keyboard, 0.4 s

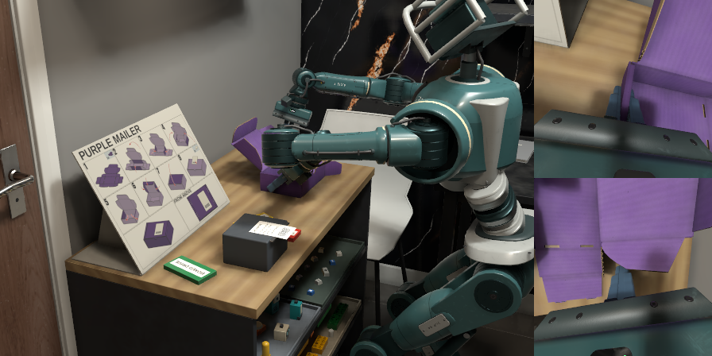R 45 636 1877, -31 94 -16, -93 -27 24, 0. L 14 689 1655, -64 70 31, 44 0 90, 9. Base. Camera 1489, 0 37 93, 100 1 0

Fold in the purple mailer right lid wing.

R> a3 r23 s19 i4 q12 j2 L> x9
